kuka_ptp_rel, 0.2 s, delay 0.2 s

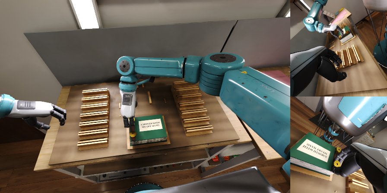R joints 80 9 -94 67 114 -86 -104, 404 -15 888, 0 0 -100, -94 35 -1, 18, tips 15 30 124, 23 63 125, 7 63 125. L joints 79 72 -88 111 107 -50 -47, 413 264 944, 0 0 -100, -26 96 0, 33, tips 15 -23 124, 24 -71 125, 7 -70 126. Torso joints 334. Base. Head -12 52. Camera 132 -16 1383, 60 -13 -79, -20 -98 0

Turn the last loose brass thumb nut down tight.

R: PTP_REL {A1 0.39, A2 7.16, A3 -2.19, A4 11.23, A5 -6.64, A6 15.17, A7 23.07}
R: GRIP(2.6)
R: SET_thumb({thumb_x 0.3, thumb_y 1.1, thumb_z -0.5})
R: SET_middle({middle_x -0.1, middle_y -0.9, middle_z -0.4})
